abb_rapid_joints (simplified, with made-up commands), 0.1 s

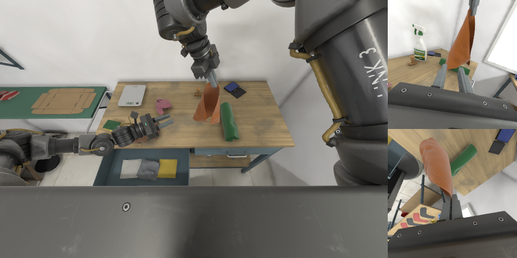R joints 125 -18 -136 75 -77 46 101, 538 -82 1228, -4 -44 -90, 89 -43 18, 2. L joints 53 54 -104 115 26 5 52, 476 117 1071, 48 -88 -7, -88 -48 0, 27. Torso joints 893. Base. Head 0 59. Camera 118 0 1573, 52 0 -86, 0 -100 0
T_ROB_R: MoveAbsJ [125.2,-18.2,-136.3,74.9,-76.6,46.2,100.8], v10, fine, tool0;
T_ROB_R: g_MoveTo 2.0;
T_ROB_L: MoveAbsJ [52.6,53.7,-104.4,114.7,26.3,5.3,51.8], v10, fine, tool0;
T_ROB_L: g_MoveTo 26.7;
Set_torso [893.0];
Set_base [0.0,0.0,0.0];
Set_head [-0.1,58.9];

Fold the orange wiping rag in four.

T_ROB_R: MoveAbsJ [124.8,-17.8,-137.9,72.9,-75.7,51.9,107.6], v80, fine, tool0;
T_ROB_R: g_MoveTo 0.0;
T_ROB_L: MoveAbsJ [52.6,53.7,-104.4,114.8,26.3,5.3,51.8], v10, fine, tool0;
